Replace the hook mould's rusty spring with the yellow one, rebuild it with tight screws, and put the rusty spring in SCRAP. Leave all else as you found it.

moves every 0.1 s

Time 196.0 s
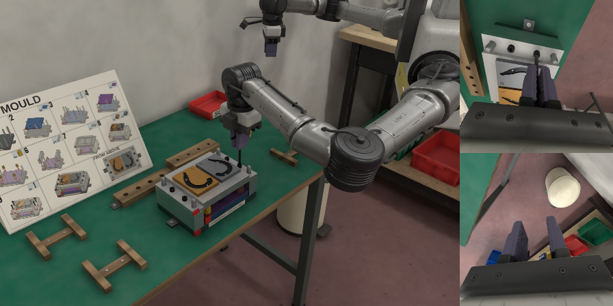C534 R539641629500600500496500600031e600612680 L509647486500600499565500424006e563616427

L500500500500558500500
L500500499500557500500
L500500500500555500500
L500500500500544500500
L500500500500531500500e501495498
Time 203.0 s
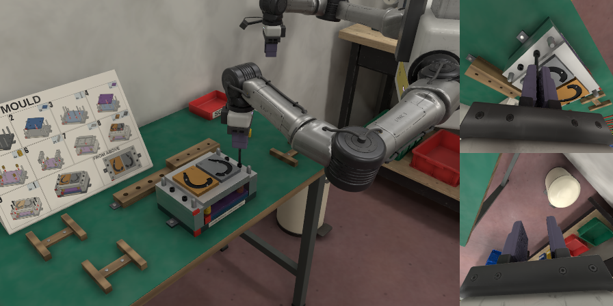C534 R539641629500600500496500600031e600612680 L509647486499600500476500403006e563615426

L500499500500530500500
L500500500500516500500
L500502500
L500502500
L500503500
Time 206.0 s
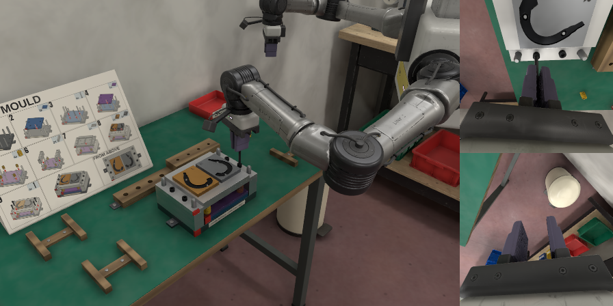C534 R539641629500600500496500600031e600611681 L509649486501600500438500579006e563618427

L500500500500442501500
L500500500500441501500e501500499
L500500500500444500500
L500500500501456500500
L500500500500470500500
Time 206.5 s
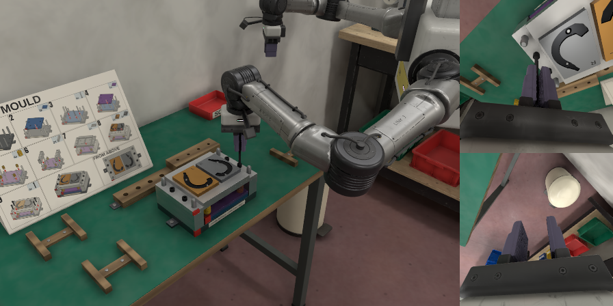C534 R539641629500600500496500600031e600611681 L509649486500600501400500494006e563619427

L500500500500484500500
hold
hold
L500496500500501500500
L500493500500504500500
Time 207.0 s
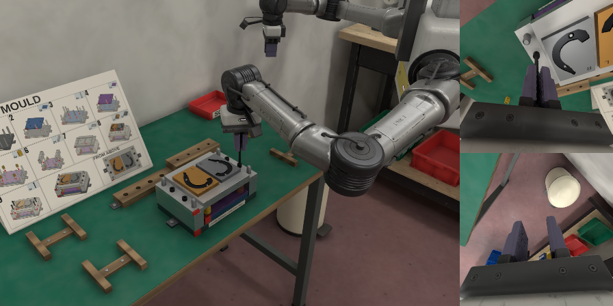C534 R539641629500600500496500600031e600611681 L509648486500600501401500487006e563619427

L500494500500516500500
L500497500500529500500
L500499501500542500500e499496500
L499500501500552500500
L499500500500557500500
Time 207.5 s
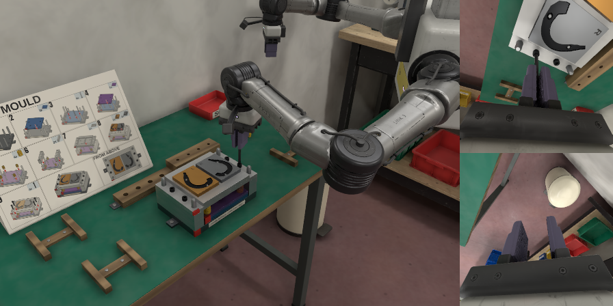C534 R539641629500600500496500600031e600612680 L509646486501600501417500556006e563618427

L500500500500558500500
L500500500500558500500
L500500500500558500500e500498500
L500500500500558500500
L500500500500558500500
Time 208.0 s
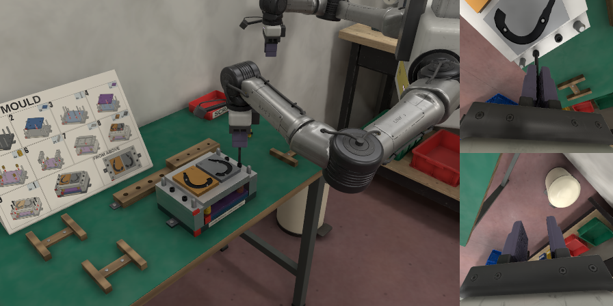C534 R539641629500600500496500600031e600611680 L509646486501600500513500599006e562617427

L500501500500558500500
L500500500500558500500e500495499
L500500500500557500500
L500499500500558500500
L501500500500558500500
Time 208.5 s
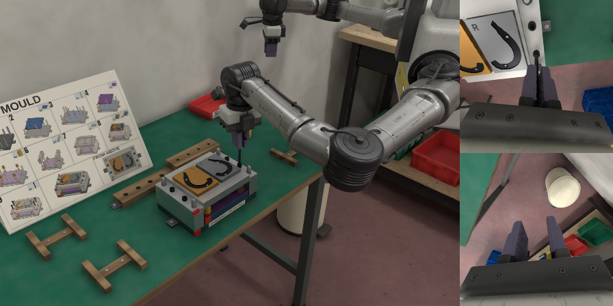C534 R539641629500600500496500600031e600612680 L509646486500600499594500533006e562616427

L501500500500558500500
L500500500500558500500
L500500500500558500500
L500500500500558501500e501498499
L500500500500558501500
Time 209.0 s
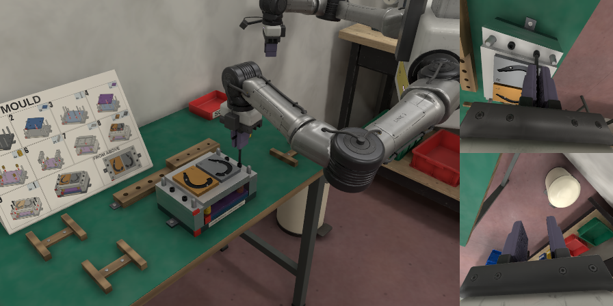C534 R539640629500600500496500600031e600612680 L509647486499600499573500431006e563616427

L500500500500558500500
L500500500500558500500
L500500500500558500500e501495498
L500500499500556500500
L500499499500544500500
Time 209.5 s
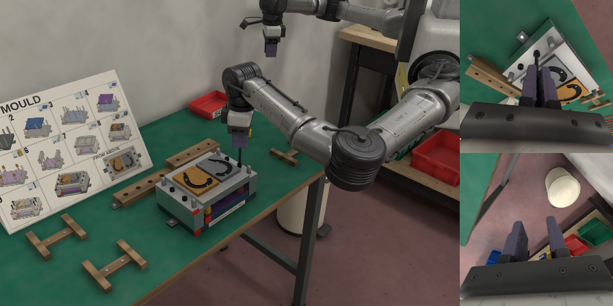C534 R539641629500600500496500600031e600612680 L509647486499600500475500403006e563615426

L500500500500530500500
L500501500500516500500
L500501500
L500502500
L500503500
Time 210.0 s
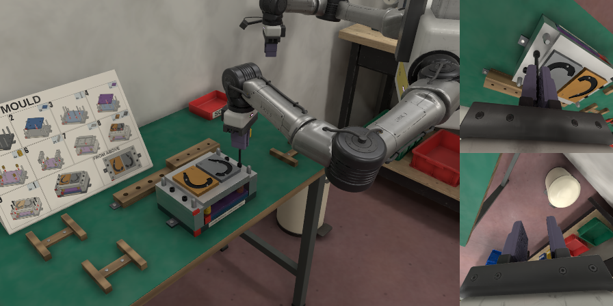C534 R539641629500600500496500600031e600612680 L509647486499600500456500410006e563615426

L500504500
L500504500
hold
hold
hold
L500500500500487500500
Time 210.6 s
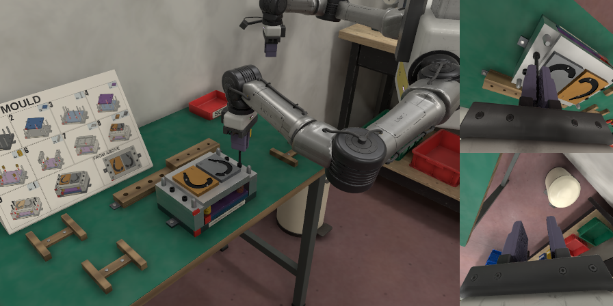C534 R539641629500600500496500600031e600612680 L509649486499600500456500410006e563616426

L500500500500471500500
L500500501500458500500
L500500501500449500500
L500500501500444500500
L500500500500443500500e500499500
